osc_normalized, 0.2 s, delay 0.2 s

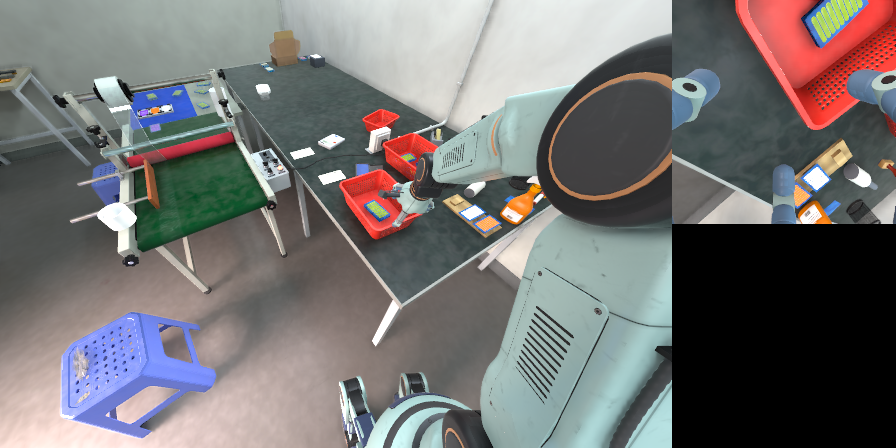R 511 -78 216, 41 -6 -91, 69 -64 35, 92, tips 0 -54 147, 46 27 147, -47 27 146. Base. Head -7 50. Camera 50 201 734, 64 -8 -77, -13 -99 0

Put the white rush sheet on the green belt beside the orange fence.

[0.000, 0.000, 0.000, 0.000, 0.000, 0.000, -0.30, 0.000, 0.000, 0.000, 0.000, 0.000, 0.000, 0.000, 0.000, 0.000, 0.072, -0.174, -0.107, 0.000, 0.000]
